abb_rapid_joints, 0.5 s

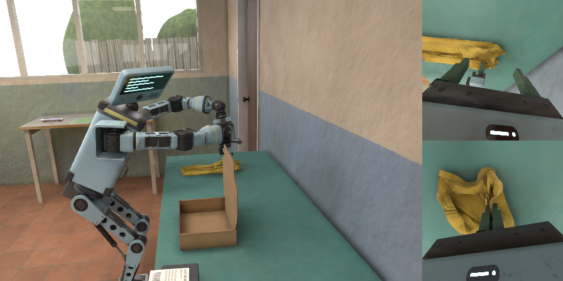R joints 114 -5 -90 41 80 -80 41, 659 14 34, 14 1 -99, 11 -99 0, 3. L joints 134 32 -106 66 -58 68 -61, 664 176 162, 12 -41 -90, 99 4 12, 98. Torso joints 364. Base. Camera 392 -1763 693, 9 96 -27, 99 -10 -3
T_ROB_R: MoveAbsJ [114.5,-5.2,-89.7,41.4,80.3,-80.4,41.3], vmax, fine, tool0;
T_ROB_R: g_MoveTo 3.3;
T_ROB_L: MoveAbsJ [133.9,31.6,-105.7,65.9,-58.2,68.4,-60.6], vmax, fine, tool0;
T_ROB_L: g_MoveTo 98.4;
Set_torso [363.6];
Set_base [0.0,0.0,0.0];

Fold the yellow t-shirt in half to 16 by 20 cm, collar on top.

T_ROB_R: MoveAbsJ [114.2,-6.3,-89.6,40.1,80.1,-80.2,41.1], vmax, fine, tool0;
T_ROB_R: g_MoveTo 16.3;
Set_base [-0.1,0.0,0.0];
